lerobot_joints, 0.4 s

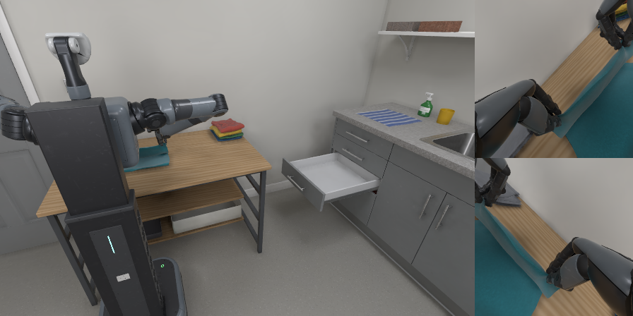R joints 29 88 -64 132 15 -42 78, 501 -232 889, 12 1 -99, 97 19 12, 0, tips 16 38 124, 24 51 125, 6 53 125, -13 47 121. L joints 83 52 -109 122 18 -56 105, 513 -1 889, 11 -5 -99, -94 31 -12, 0, tips 16 -36 123, 24 -53 126, 6 -51 125, -13 -47 121. Torso joints 659. Base. Camera -920 -238 1515, 83 -28 -48, -33 -94 -1
{"right_j1.pos": 29.4, "right_j2.pos": 88.5, "right_j3.pos": -64.1, "right_j4.pos": 132.2, "right_j5.pos": 14.8, "right_j6.pos": -41.6, "right_j7.pos": 77.6, "right_grip.pos": 0, "right_thumb_x.pos": 16.3, "right_thumb_y.pos": 38.3, "right_thumb_z.pos": 124.0, "right_index_x.pos": 23.8, "right_index_y.pos": 51.2, "right_index_z.pos": 125.1, "right_middle_x.pos": 5.6, "right_middle_y.pos": 53.3, "right_middle_z.pos": 125.1, "right_ring_x.pos": -12.6, "right_ring_y.pos": 47.1, "right_ring_z.pos": 121.0, "left_j1.pos": 82.7, "left_j2.pos": 51.9, "left_j3.pos": -109.0, "left_j4.pos": 122.4, "left_j5.pos": 17.9, "left_j6.pos": -55.6, "left_j7.pos": 104.8, "left_grip.pos": 0, "left_thumb_x.pos": 16.0, "left_thumb_y.pos": -36.3, "left_thumb_z.pos": 123.4, "left_index_x.pos": 23.9, "left_index_y.pos": -52.6, "left_index_z.pos": 125.5, "left_middle_x.pos": 5.6, "left_middle_y.pos": -51.1, "left_middle_z.pos": 124.6, "left_ring_x.pos": -12.6, "left_ring_y.pos": -47.4, "left_ring_z.pos": 120.5, "t1.pos": 658.6, "forward.pos": 0.0, "left.pos": 0.0, "turn_left.pos": 0.0}

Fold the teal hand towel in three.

{"right_j1.pos": 19.6, "right_j2.pos": 89.5, "right_j3.pos": -63.2, "right_j4.pos": 134.1, "right_j5.pos": -1.0, "right_j6.pos": -40.1, "right_j7.pos": 86.5, "right_grip.pos": 0, "right_thumb_x.pos": 23.6, "right_thumb_y.pos": 80.5, "right_thumb_z.pos": 99.7, "right_index_x.pos": 21.9, "right_index_y.pos": 25.7, "right_index_z.pos": 111.3, "right_middle_x.pos": 5.6, "right_middle_y.pos": 39.1, "right_middle_z.pos": 117.5, "right_ring_x.pos": -12.1, "right_ring_y.pos": 47.1, "right_ring_z.pos": 121.0, "left_j1.pos": 77.6, "left_j2.pos": 51.3, "left_j3.pos": -111.6, "left_j4.pos": 125.7, "left_j5.pos": 6.9, "left_j6.pos": -61.0, "left_j7.pos": 110.3, "left_grip.pos": 0, "left_thumb_x.pos": 23.2, "left_thumb_y.pos": -76.2, "left_thumb_z.pos": 100.9, "left_index_x.pos": 21.9, "left_index_y.pos": -25.3, "left_index_z.pos": 111.4, "left_middle_x.pos": 5.6, "left_middle_y.pos": -38.2, "left_middle_z.pos": 117.4, "left_ring_x.pos": -12.1, "left_ring_y.pos": -47.2, "left_ring_z.pos": 120.4, "t1.pos": 656.2, "forward.pos": 0.0, "left.pos": 0.0, "turn_left.pos": 0.0}
